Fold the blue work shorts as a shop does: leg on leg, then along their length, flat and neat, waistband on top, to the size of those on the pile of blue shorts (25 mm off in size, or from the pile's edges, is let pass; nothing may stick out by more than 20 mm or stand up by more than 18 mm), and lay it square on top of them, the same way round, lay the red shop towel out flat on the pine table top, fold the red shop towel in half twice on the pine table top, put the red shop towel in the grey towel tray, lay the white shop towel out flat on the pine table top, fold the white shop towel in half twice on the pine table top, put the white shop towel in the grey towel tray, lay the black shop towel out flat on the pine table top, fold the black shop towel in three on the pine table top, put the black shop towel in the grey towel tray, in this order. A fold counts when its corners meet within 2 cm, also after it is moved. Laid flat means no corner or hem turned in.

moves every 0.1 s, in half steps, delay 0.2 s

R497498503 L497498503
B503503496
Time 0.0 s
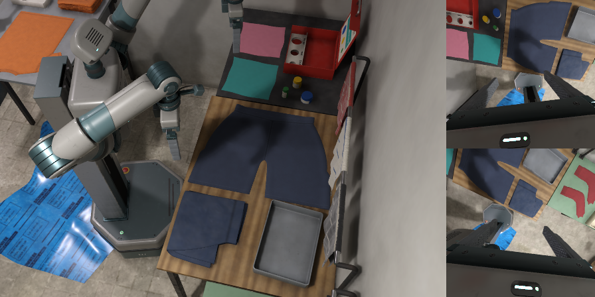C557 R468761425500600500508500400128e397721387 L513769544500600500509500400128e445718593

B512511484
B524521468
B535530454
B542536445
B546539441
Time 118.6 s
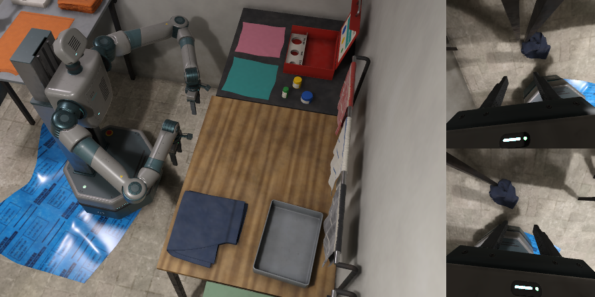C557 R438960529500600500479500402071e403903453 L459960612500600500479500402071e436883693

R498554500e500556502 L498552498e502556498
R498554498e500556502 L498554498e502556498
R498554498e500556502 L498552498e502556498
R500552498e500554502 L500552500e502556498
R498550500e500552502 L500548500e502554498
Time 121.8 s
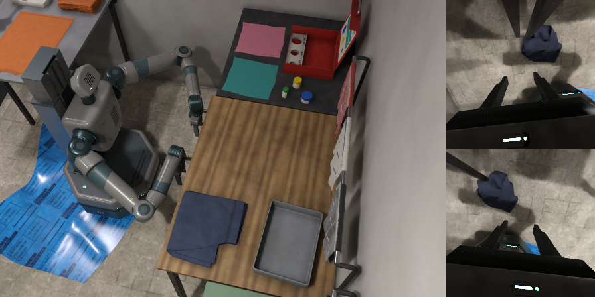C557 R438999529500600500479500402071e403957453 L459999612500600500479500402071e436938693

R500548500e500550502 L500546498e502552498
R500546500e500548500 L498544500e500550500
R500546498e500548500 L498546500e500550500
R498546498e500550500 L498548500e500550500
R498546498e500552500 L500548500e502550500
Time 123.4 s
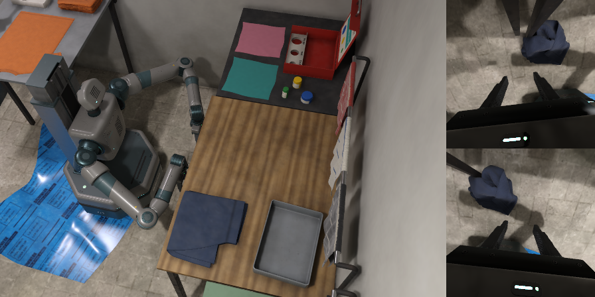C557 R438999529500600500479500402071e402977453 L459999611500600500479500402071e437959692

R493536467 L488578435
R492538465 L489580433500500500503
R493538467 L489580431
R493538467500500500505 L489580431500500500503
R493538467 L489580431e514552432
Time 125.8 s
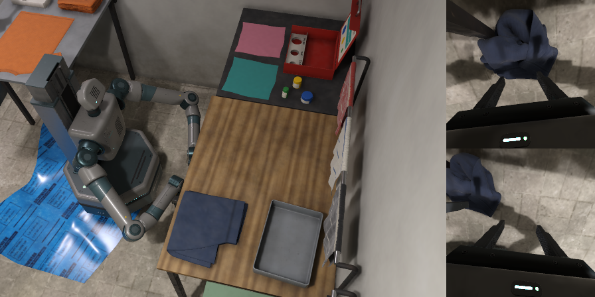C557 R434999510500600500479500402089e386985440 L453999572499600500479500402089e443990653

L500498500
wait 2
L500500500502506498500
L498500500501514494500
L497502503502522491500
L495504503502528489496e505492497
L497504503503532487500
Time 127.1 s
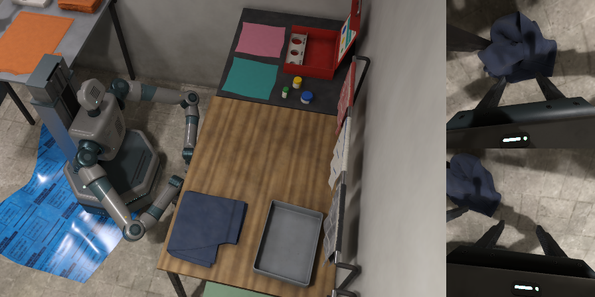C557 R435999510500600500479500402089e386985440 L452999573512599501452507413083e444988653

L497504503503532487500
L495506503503534485500
L497504503503534485500
L495504503503534485496e502494500
L497504503503532487500
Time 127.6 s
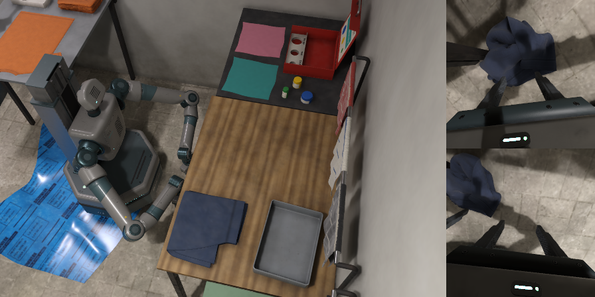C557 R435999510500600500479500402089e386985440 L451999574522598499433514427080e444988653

L497504503503534487500
L497504503503534487500
L498504502503534485497
L497504503503534485500
L497504503503532485500
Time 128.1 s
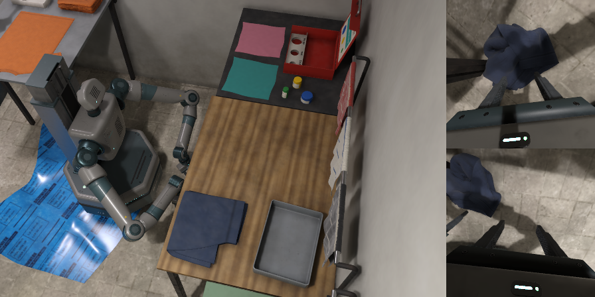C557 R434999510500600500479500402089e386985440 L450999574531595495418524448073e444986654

L497506503503532487500
L497504503503532487496e503494503
L497504503503534487500
L498504502503534485500
L497506503503534485500
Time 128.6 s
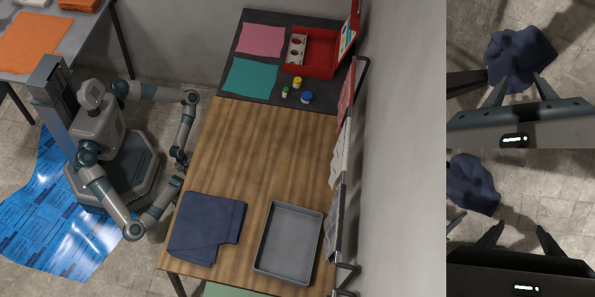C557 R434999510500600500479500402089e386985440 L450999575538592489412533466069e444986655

L496506501503534485496
L496504501503534487500
L498504500503534487500e501492506
L498504502503534487500
L498504502503532485497
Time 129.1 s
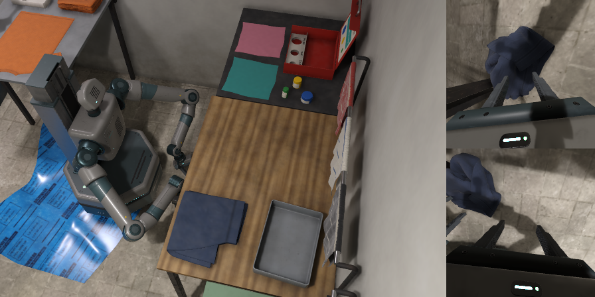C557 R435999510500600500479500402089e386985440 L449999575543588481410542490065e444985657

L498504502503532485500e492506520
L498504502503532485500e486514530
L498504502503534487500
L498504500503534487496
L498504500503534487500e488508527
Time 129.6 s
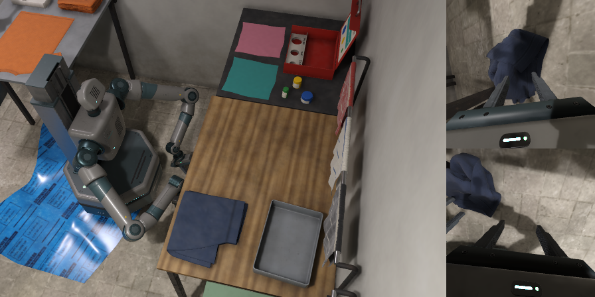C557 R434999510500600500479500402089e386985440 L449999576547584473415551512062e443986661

L498504500501534485500e483512534
L498506502501534485500e481514535
L500504500503534485496e484510532
L498504502503534487500
L498504500503534487500e486506528
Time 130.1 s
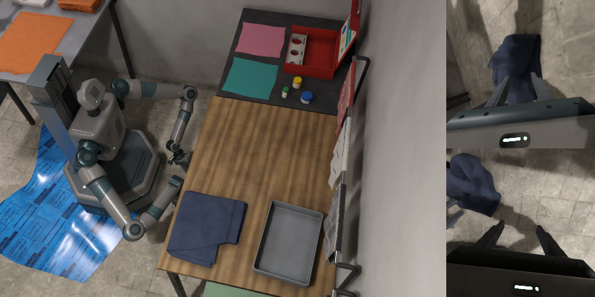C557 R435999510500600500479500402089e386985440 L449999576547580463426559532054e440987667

L498504502503532485500
L500504500503532485497
L500504500503534485500e490500521
L500504500501534485500e484506528
L500514500497528484500
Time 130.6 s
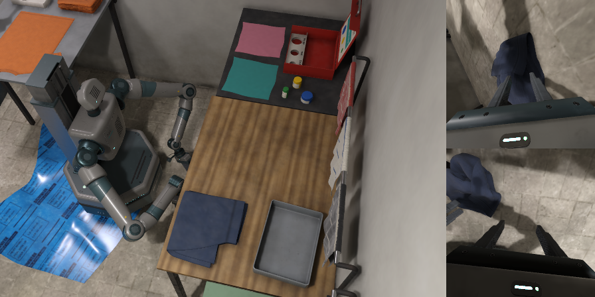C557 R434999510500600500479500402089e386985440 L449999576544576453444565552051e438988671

L503524495490520484495
L509538486484512481500
L515548482479506478500
L516546480479502480500
L515536482482500485500
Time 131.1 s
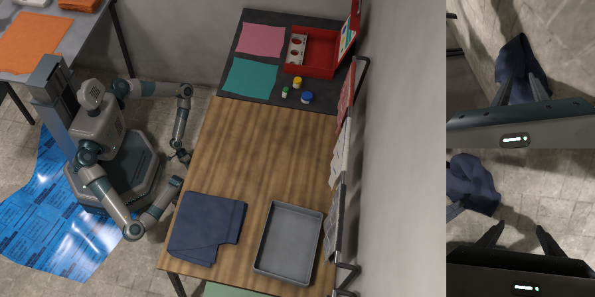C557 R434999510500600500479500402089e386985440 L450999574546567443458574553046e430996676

L512518487
hold
L503500497
hold
L500500500500500498500
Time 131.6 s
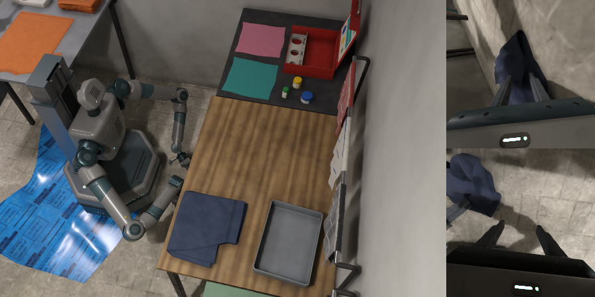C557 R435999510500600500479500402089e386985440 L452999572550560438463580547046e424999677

hold
hold
hold
L503500497
L509502494
L516504488
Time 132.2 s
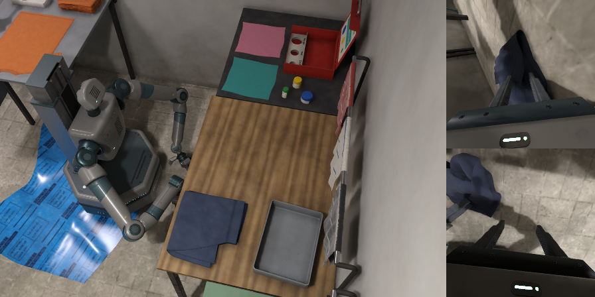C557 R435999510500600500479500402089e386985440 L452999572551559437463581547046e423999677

L521502483
L524500478
L523498475
L523498475
L521498475
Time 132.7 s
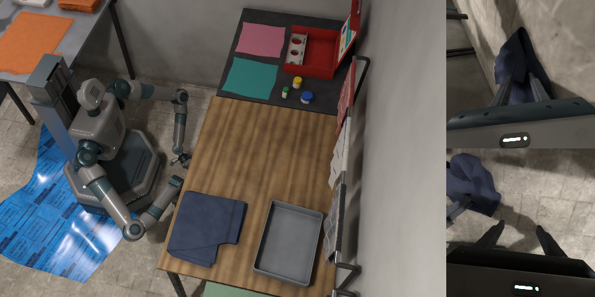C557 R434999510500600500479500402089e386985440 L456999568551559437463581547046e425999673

L518498478
L513498483498500500497
L508498490
hold
hold
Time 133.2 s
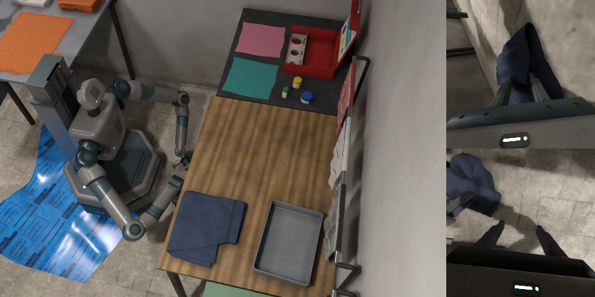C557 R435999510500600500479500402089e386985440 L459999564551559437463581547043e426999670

hold
hold
L500498500500500500503
hold
hold
L500498500500500500497
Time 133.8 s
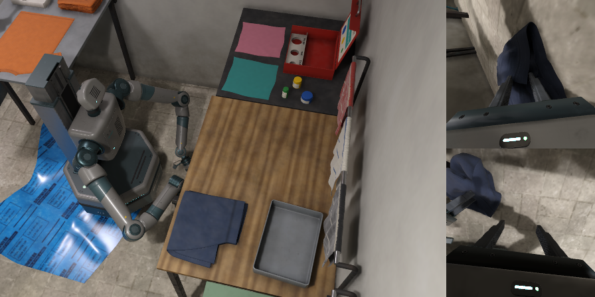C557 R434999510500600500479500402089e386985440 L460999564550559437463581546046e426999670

hold
hold
hold
L500498498500500500493
L500500498
hold
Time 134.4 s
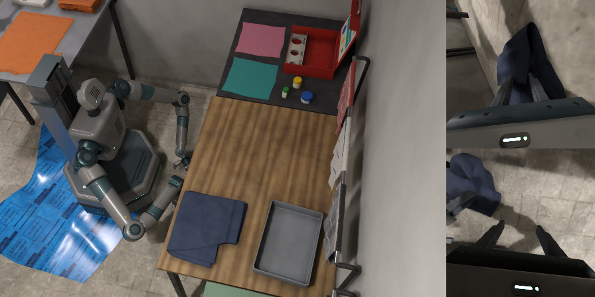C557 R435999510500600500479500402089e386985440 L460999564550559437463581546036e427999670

hold
hold
L502498500500500498494
hold
hold
hold
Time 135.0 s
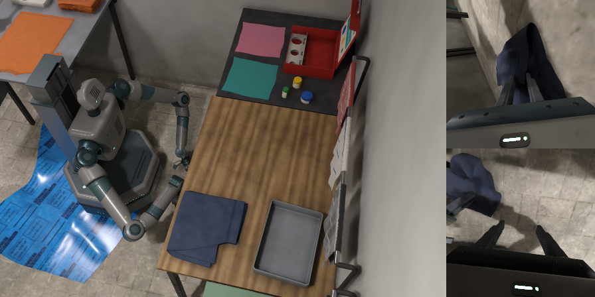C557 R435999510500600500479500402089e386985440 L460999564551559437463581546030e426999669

L500500498500500500493
hold
L500500498500500500494
L502500498
L502500498500500500493
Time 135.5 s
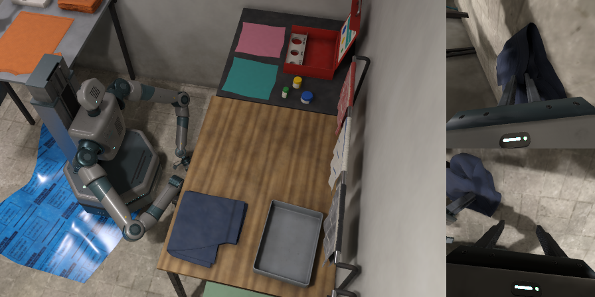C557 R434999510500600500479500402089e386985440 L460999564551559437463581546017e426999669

hold
L502500498
L502500500500500500497
hold
L502498500500500500503
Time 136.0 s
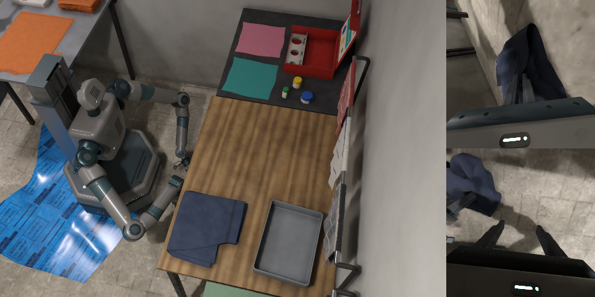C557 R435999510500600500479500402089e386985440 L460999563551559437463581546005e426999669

L502498498500500500495
hold
hold
hold
hold
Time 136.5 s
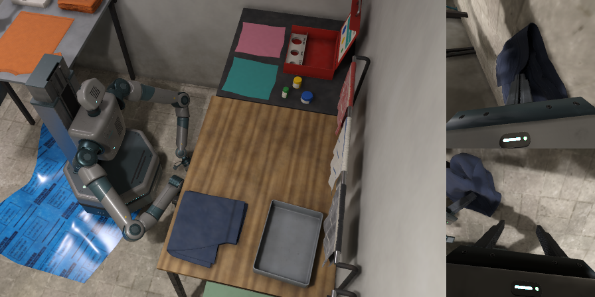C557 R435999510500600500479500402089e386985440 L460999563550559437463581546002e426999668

hold
L497490503e506492501
L493480508e510486508
L488466513
L485458516
L485450518
L486450519
L487456515
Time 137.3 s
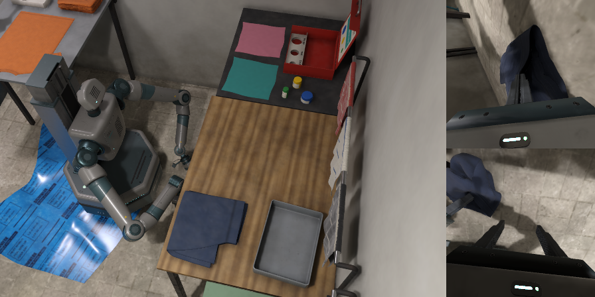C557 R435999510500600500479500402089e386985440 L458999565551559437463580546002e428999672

L490466512
hold
L497490503
hold
hold
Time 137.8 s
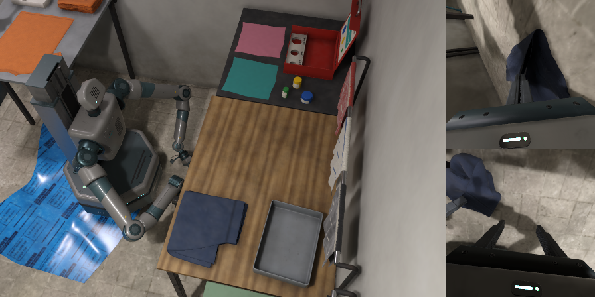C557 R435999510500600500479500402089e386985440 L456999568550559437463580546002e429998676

hold
L497490503503496503500
L492480508508492507500
L485462514513488512500e534456488
L480448519518484515500
L476438524518484517500
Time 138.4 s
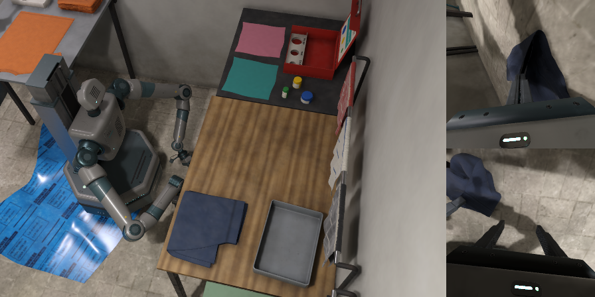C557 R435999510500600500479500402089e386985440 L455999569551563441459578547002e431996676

L475432526518484519500
L477430527518486517500
L479428525516486517500e535434490
L479430525516484515500e532438489
L481430525514484517500e530436487
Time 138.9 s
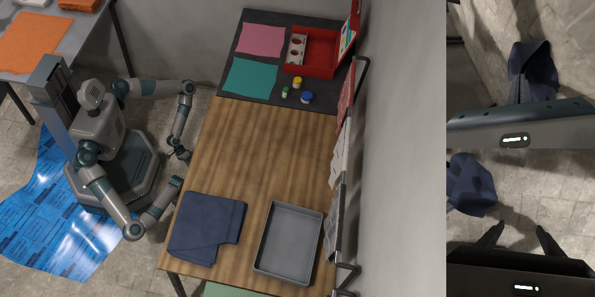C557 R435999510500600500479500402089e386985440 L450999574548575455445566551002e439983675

L481430525514482519500e528436488
L483428526513480522500e525436491
L483426526513480522500e523434493
L483426526512480520500e523432491
L485426526512480518500
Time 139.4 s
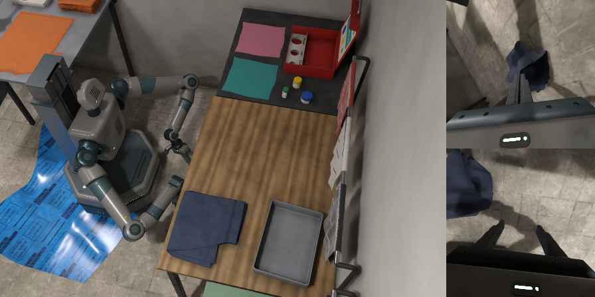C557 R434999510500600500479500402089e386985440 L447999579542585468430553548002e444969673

L485426526510480518500
L485426526510482518500
L488424527510484518500
L487424525510484516500
L487424525510484516500
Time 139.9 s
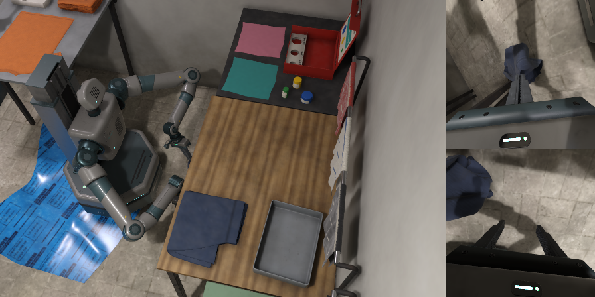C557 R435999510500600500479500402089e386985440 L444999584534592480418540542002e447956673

L485426526510484516500e505428503
L488424527510484516500
L488424527510486516500
L488426527507486515500
L488436521507488513500
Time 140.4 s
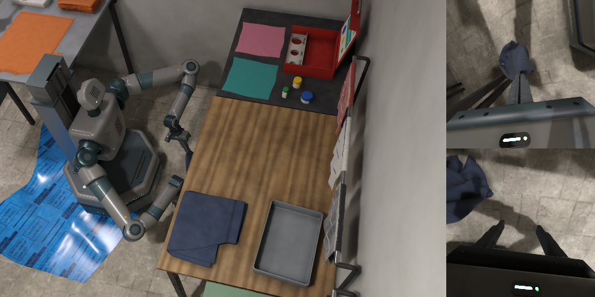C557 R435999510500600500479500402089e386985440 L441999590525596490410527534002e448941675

L491452516506490509500
L494470510
hold
hold
hold
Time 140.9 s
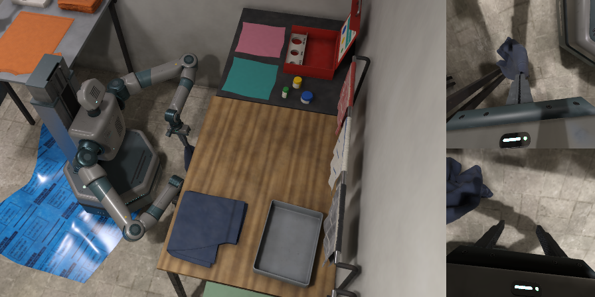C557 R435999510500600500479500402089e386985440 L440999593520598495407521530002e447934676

hold
hold
hold
hold
hold
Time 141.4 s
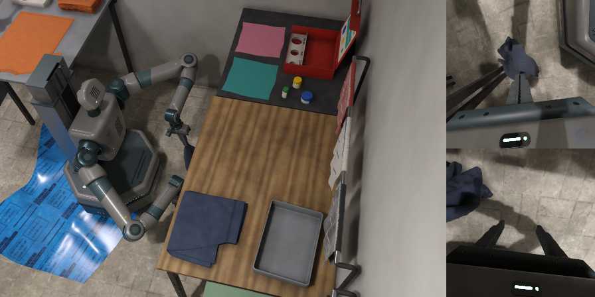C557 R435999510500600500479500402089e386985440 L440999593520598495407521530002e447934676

hold
hold
hold
hold
hold
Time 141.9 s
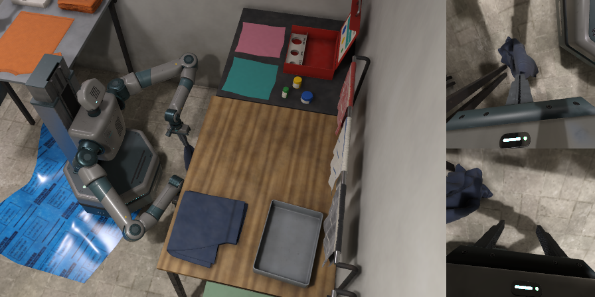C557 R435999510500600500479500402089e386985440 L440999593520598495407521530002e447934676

hold
hold
hold
hold
hold
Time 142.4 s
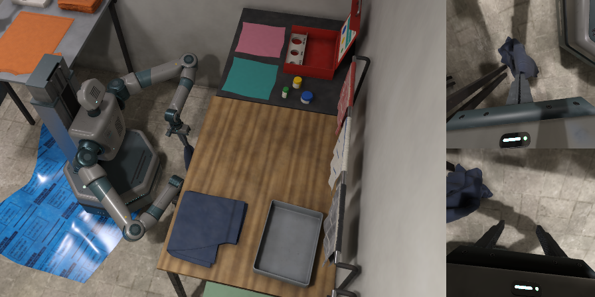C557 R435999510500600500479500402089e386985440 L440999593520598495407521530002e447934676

hold
hold
hold
hold
hold
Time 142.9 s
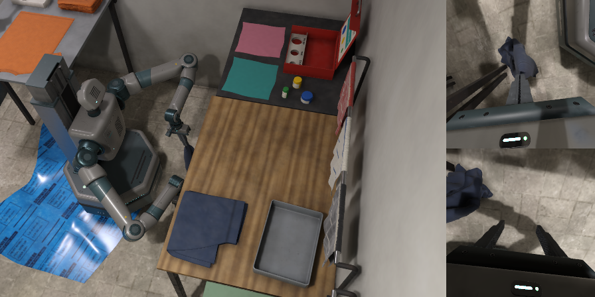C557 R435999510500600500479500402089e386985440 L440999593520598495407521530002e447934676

hold
hold
hold
hold
hold
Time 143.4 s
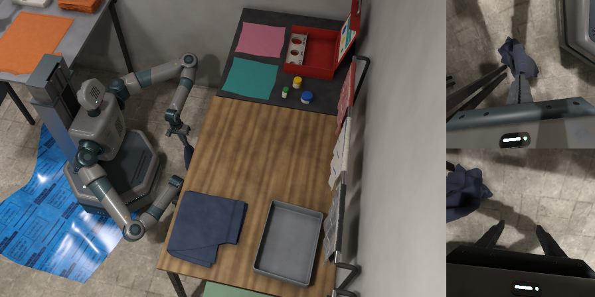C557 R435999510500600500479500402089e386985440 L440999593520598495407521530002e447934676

hold
hold
hold
hold
R500496500 L500496500
